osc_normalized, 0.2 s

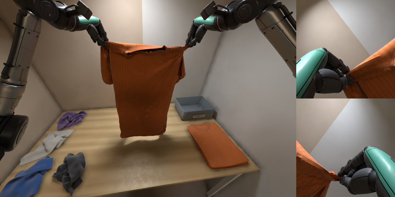R 590 -185 678, 56 15 -82, 79 22 57, 0, tips 14 43 123, 23 52 126, 5 41 122, -12 47 122, -28 49 109. L 590 195 678, 56 -14 -82, -79 20 -58, 0, tips 18 -43 125, 22 -57 127, 4 -46 125, -12 -46 121, -28 -49 109. Base. Head 0 34. Camera 90 0 727, 82 0 -57, 0 -100 0

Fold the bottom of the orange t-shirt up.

[0.000, 0.000, 0.000, 0.000, 0.000, 0.000, 1.00, 0.000, 0.000, 0.000, 0.000, 0.000, 0.000, 0.000, 0.000, 0.000, 0.000, 0.000, 0.000, 0.000, 0.000, 0.000, 0.000, 0.000, 0.000, 0.000, 0.000, 0.000, 1.00, 0.000, 0.000, 0.000, 0.000, 0.000, 0.000, 0.000, 0.000, 0.000, 0.000, 0.000, 0.000, 0.000, 0.000, 0.000, 0.035, 0.000, 0.014, 0.000, 0.000]
